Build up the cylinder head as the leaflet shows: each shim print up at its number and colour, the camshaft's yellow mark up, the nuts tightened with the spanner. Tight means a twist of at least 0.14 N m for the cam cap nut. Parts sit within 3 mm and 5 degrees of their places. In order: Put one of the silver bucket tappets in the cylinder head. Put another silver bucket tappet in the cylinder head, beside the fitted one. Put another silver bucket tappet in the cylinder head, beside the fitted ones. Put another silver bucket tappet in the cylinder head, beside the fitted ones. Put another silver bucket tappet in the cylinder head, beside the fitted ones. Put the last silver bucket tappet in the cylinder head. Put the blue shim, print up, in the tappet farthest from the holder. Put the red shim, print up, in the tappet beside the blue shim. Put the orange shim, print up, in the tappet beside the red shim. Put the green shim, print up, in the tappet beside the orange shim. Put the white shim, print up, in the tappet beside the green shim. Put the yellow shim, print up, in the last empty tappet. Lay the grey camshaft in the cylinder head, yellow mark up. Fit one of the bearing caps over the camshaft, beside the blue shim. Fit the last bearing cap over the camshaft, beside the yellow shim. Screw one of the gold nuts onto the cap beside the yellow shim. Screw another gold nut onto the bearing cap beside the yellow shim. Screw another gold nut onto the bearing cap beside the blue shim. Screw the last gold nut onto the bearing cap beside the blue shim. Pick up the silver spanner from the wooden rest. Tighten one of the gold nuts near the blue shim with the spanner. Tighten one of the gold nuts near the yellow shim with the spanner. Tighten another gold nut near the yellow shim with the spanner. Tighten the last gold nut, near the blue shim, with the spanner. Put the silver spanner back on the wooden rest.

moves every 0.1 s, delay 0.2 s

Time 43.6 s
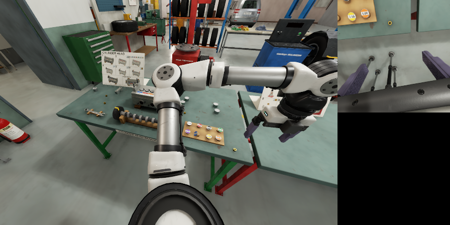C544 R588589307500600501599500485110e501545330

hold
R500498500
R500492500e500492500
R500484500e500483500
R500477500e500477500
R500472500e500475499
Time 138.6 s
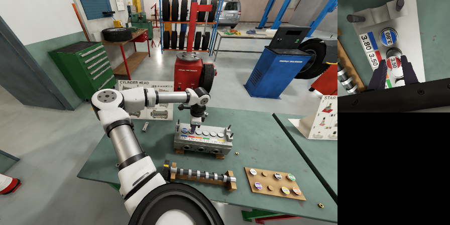C544 R537634351499600500517500598029e453561319

hold
R500500500
R501503500500499499500
R501506500500498499500
R501506500
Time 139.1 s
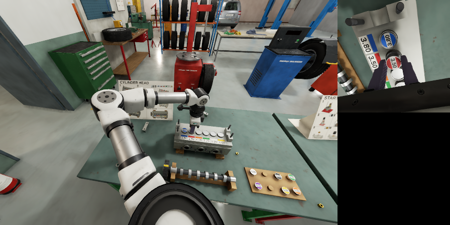C544 R536634352499600501517499598029e453561319

R500504500
R500503500
R500503500
R500503500
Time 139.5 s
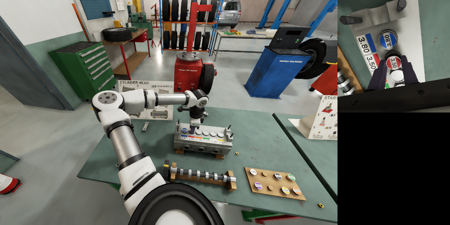C544 R536636352500600501516499599029e453562319

R500503500
hold
hold
R500501500500500500511
hold
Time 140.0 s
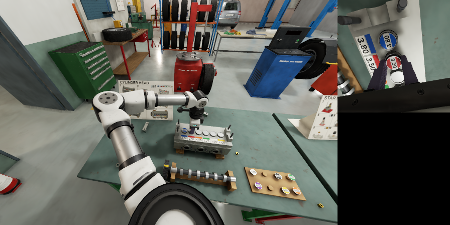C544 R537637352500600501516499599029e453563319

hold
hold
hold
hold
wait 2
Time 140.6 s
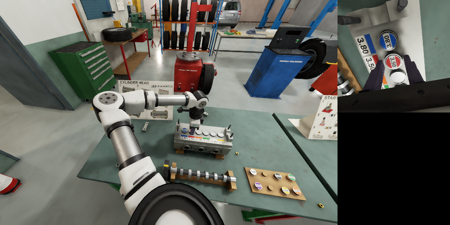C544 R537638352500600501516499599040e453563319

R502494499
R506488496500500500510
R515483491
R525481486
R535482481
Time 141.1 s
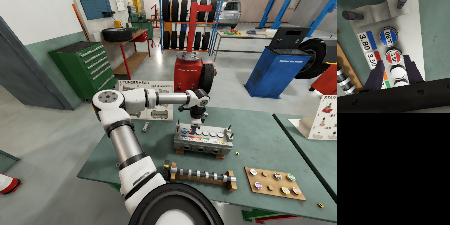C544 R539633350500600501516499599049e454561320

R542484476
R545484474
R546484473
R546485474
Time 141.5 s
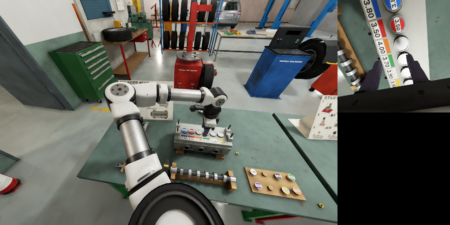C544 R553627342500600501516499599050e462557324

R546485474
R546488474500500500500
R546492474
R545500474
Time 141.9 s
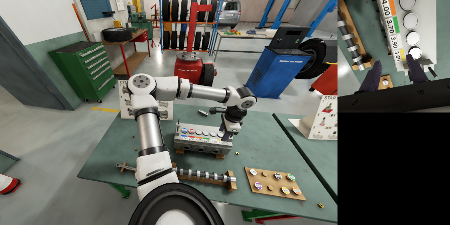C544 R575620329500600501516499599050e484552330

R545508475500499500500
R544516475
R544521475
R543523475
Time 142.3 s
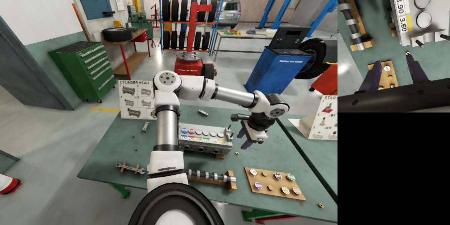C544 R591622320499600501515499599050e499552332

R543523475
R544522475
R544522475
R543522475
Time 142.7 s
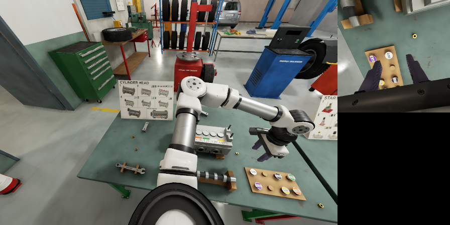C544 R609631309499600501515499599050e520557332

R543522475
R544523475
R544523476
R544522476
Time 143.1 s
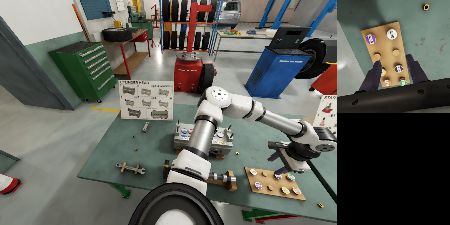C544 R630642297499600501515500599050e545565325

R543522476
R541522476
R538521478
R530517484
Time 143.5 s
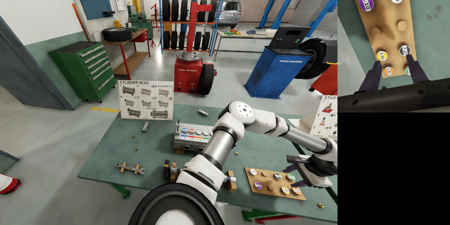C544 R645650288499600500515500599050e559571317

R521512489
R511507495
hold
hold
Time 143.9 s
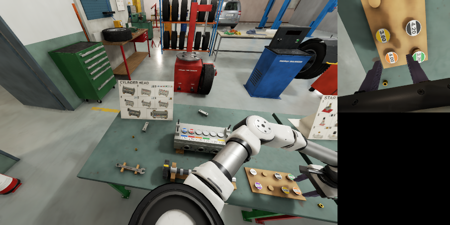C544 R657657281499600501515500599050e571579305

hold
R499504499500500500492
R499509498
R499513497
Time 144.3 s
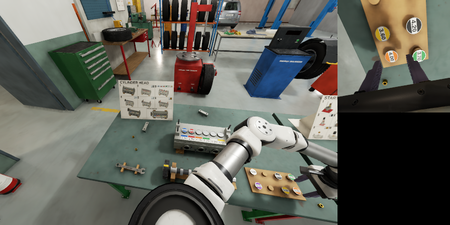C544 R657657281500600501515499599050e571579306

R499514498
R499512499
R500509500
hold
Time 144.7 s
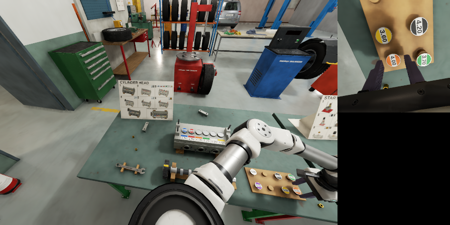C544 R656663280499600501515500599042e572582305

hold
R500500500
hold
R500500500500500500460
R500500500500500500460
R500500500500500500460
hold
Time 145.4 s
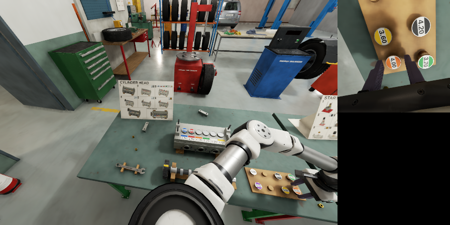C544 R656664280499600501515499599042e572582305

R500500500500500500470
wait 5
R497493501
R494485504
R485478509
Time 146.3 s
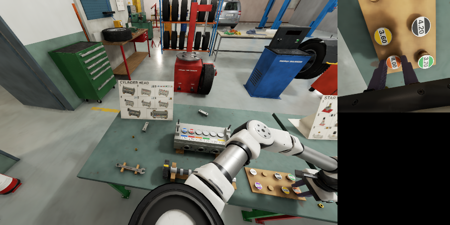C544 R656664280499600501515499599029e572582305

R476474515
R466473522
R459474526
R456476527500501501500
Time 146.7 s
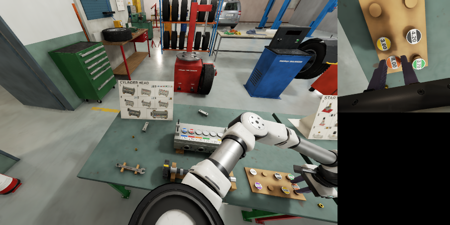C544 R649654285500600501515499599029e562574314

R455476527
R455476527
R455476528
R455476528
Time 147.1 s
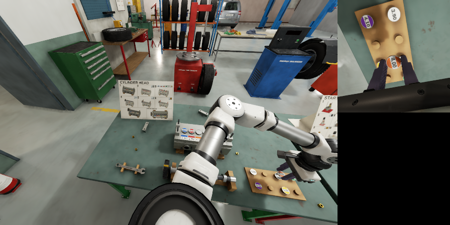C544 R633645295500600501516499599029e549568323

R455476528
R456475528499501500500
R456475528
R456476528
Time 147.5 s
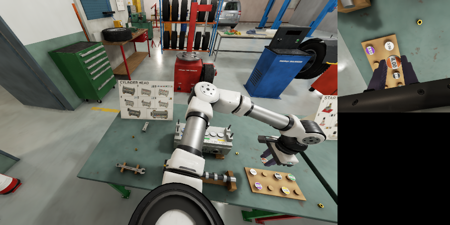C544 R612634308500600501516499599029e523558332

R456477528500500501500
R455478528
R455480528
R455487528
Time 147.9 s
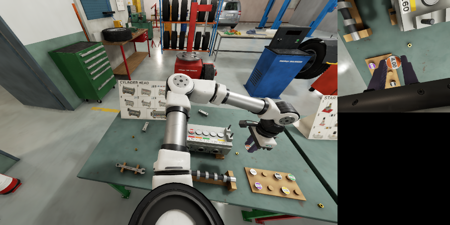C544 R596625318500600501517499599029e507554333

R455497528500501500500
R454507529
R454514529
R454518529
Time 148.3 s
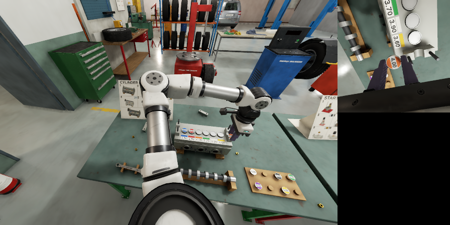C544 R577620330500600501517499599029e487551331

R455519528
R458519526
R464518522500501501500
R475516516
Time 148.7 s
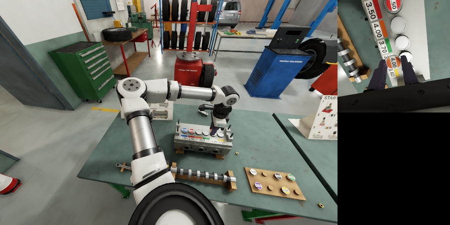C544 R558627343500600501518499598029e469556327

R486514509
R494508504
hold
hold
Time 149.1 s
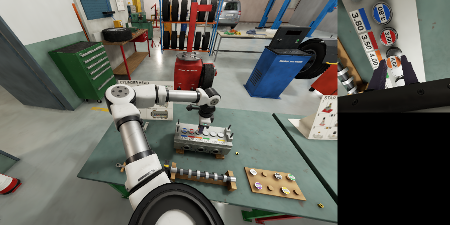C544 R547634350499600500518500598029e461560324

hold
R501503500501498500500
R501506499502496500500
R501506499
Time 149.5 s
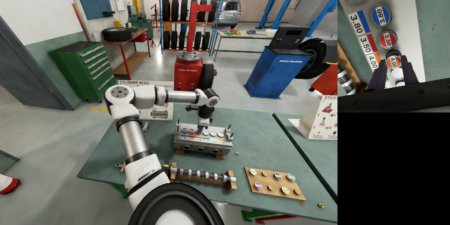C544 R547634350499600501518499598029e461560324

R500504500
R500503500
R500504500
R500504500
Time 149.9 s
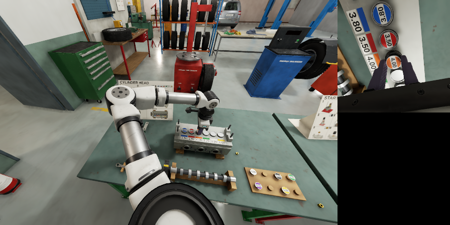C544 R547636350499600502515498599029e461560324

R500503500
hold
hold
R500501500500499500511
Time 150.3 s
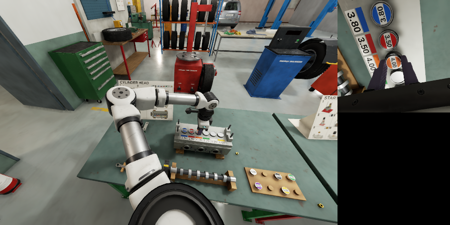C544 R547638350499600502515498599029e461561324

hold
hold
hold
hold
hold
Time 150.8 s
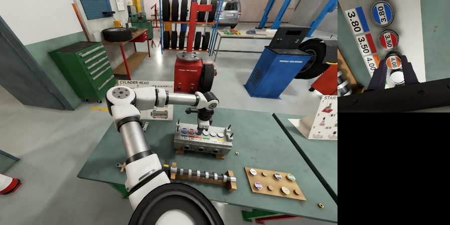C544 R547638350499600502514498599040e461561324

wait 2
R502494499
R506487498500500500510
R516481493
R526479488
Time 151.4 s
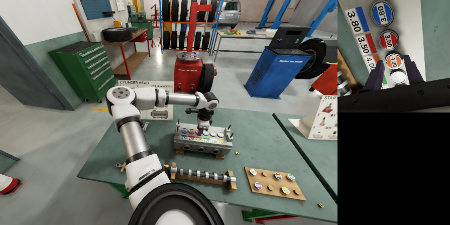C544 R547637350499600502514498599040e461561324

R536479484
R543479481
R546480479
R547481478
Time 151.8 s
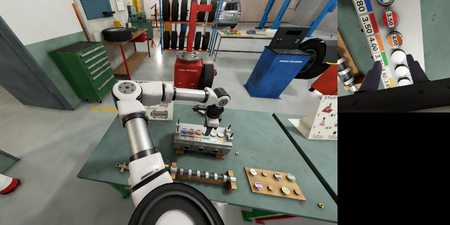C544 R557629345499600502514498599050e469556327

R548483478
R548486479
R547494479
R547503478
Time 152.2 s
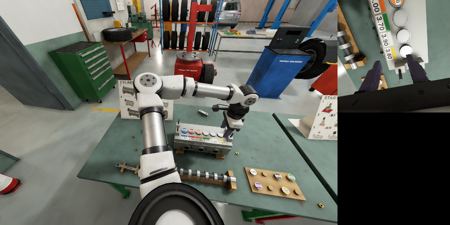C544 R576621336499600502514498599050e486552331

R547512478500501499500
R547519479
R546522480
R545524480500500500500
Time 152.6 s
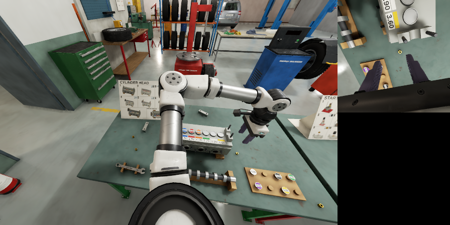C544 R596621327499600502515498599050e506553333

R545524479
R545524479
R545524480
R545524480
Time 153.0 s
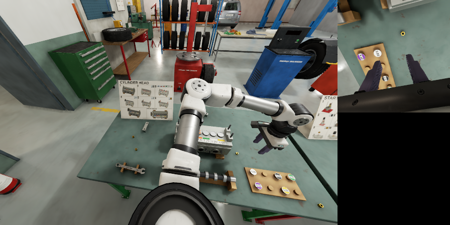C544 R615631318499600502515498599050e527559331

R545524479
R545524480
R545524480
R545524480
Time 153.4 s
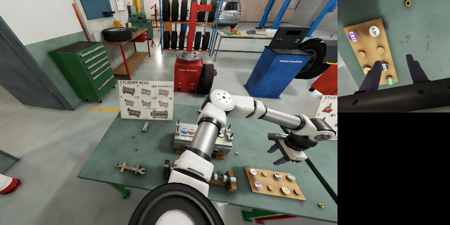C544 R636642308499600502515499599050e551569322

R544523481
R540521483
R531518486
R521514491
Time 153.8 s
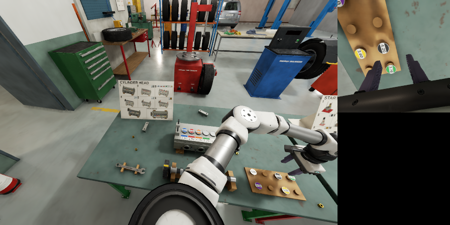C544 R654652299498600501515499599050e568578309

R511507496
R504502500
hold
hold
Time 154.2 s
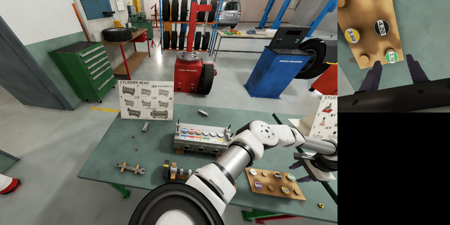C544 R662657296499600502515499599050e573581303

R499505499500503500492
R499510498500505500500
R499514497500506500500
R500515497500505499500
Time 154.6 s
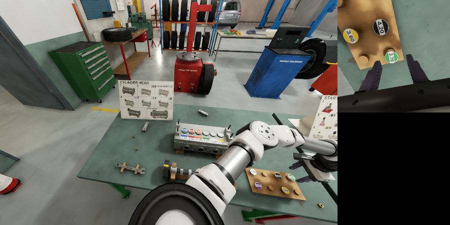C544 R662658296499600502517498598050e573581303

R500513498500504499500
R499509500
R500505500
hold
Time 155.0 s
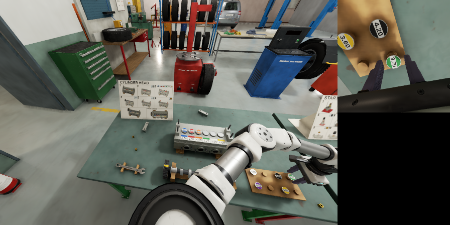C544 R662664295500600502524498597042e573585303

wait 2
R500499500
R500499500500500500460
R500499500500500500460
R500499500500500500460
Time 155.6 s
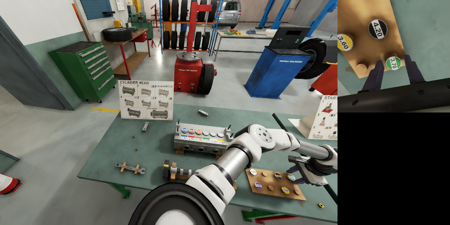C544 R662665295500600502524498597042e573585303

hold
R500500500500500500460
hold
hold
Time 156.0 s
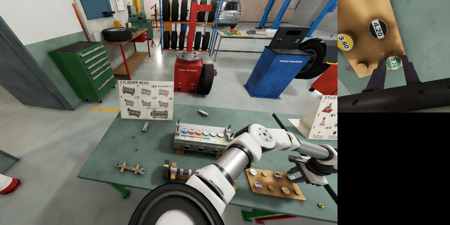C544 R662664295500600502524498597029e573585303

hold
R497493501
R493485503
R484476508
R474472513500499501500
R463472518
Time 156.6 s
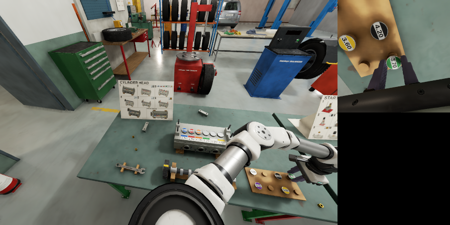C544 R660662295500600502524498597029e572583305

R457473522
R454473524
R453472523499499501500
R453473523
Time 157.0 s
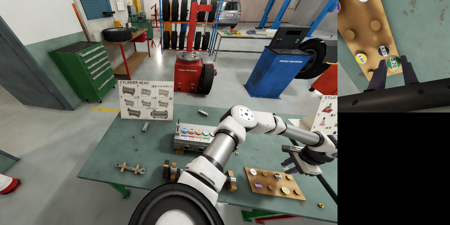C544 R647650302500600502523498597029e559574317

R453473523
R453473523500499501500
R453473523
R453473524
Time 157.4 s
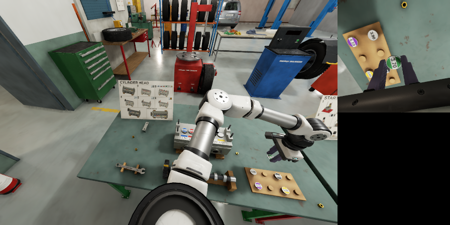C544 R628639312500600502522498597029e539565328

R453473524
R454473523499499501500
R454475523
R452480524
